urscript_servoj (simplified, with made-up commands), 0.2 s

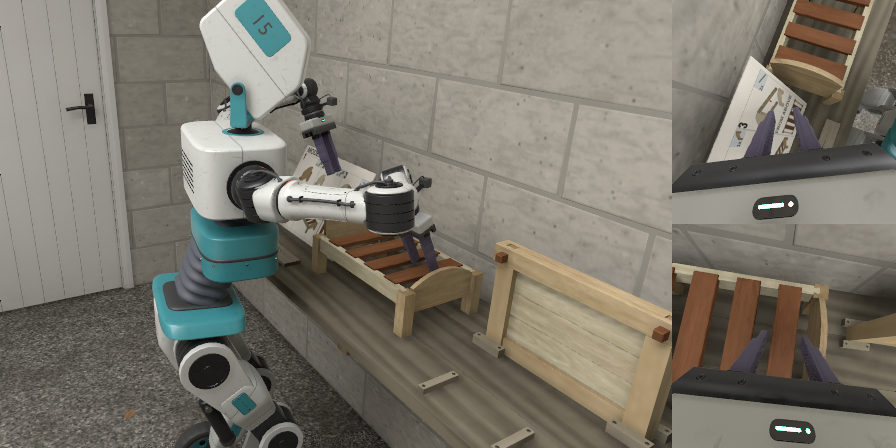R joints 108 61 -108 125 -106 68 58, 478 -224 140, 44 8 -90, 18 -98 0, 62. L joints 107 71 -79 123 -72 84 4, 405 223 268, 27 -33 -91, -78 -62 -1, 34. Torso joints 315. Base. Camera -247 -1327 731, 37 86 -36, 92 -38 4
right: servoj([1.8882, 1.0587, -1.8891, 2.1880, -1.8563, 1.1838, 1.0156])
right: rq_move(132)
left: servoj([1.8645, 1.2432, -1.3774, 2.1438, -1.2565, 1.4736, 0.0672])
left: rq_move(188)
set_torso([0.315])
set_base([0.000, 0.000, 0.0000])

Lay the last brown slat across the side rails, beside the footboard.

right: servoj([1.9549, 1.0819, -1.8327, 2.2113, -1.7598, 1.2587, 0.9873])
set_base([0.000, 0.000, -0.0001])
